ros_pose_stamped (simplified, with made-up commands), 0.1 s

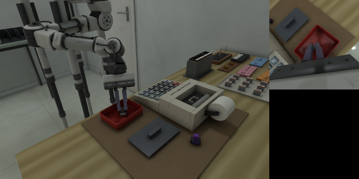R 589 -421 43, 33 -49 -80, -83 -56 0, 13. Base. Camera 856 -835 397, -40 77 -50, 90 43 -5
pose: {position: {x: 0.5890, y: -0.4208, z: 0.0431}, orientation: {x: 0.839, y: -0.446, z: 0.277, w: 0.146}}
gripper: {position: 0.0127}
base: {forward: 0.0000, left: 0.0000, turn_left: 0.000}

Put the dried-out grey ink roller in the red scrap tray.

pose: {position: {x: 0.5891, y: -0.4208, z: 0.0431}, orientation: {x: 0.839, y: -0.444, z: 0.277, w: 0.150}}
gripper: {position: 0.0327}
